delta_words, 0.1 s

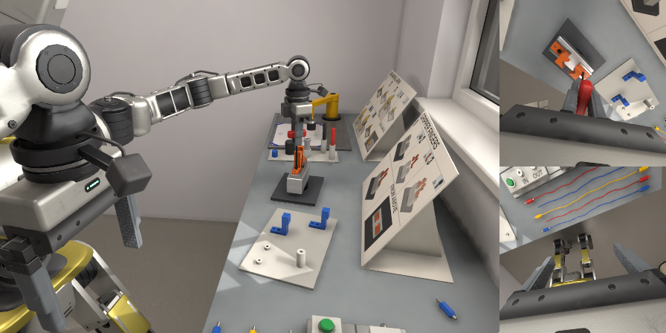R -168 249 279, 0 100 0, -30 0 -95, 110. L 124 383 969, 0 100 0, 21 0 -98, 17. Base. Camera 577, -2 43 90, 100 4 0

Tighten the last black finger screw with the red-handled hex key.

R right 0 L down 1 cw 27 close 17 B500500500
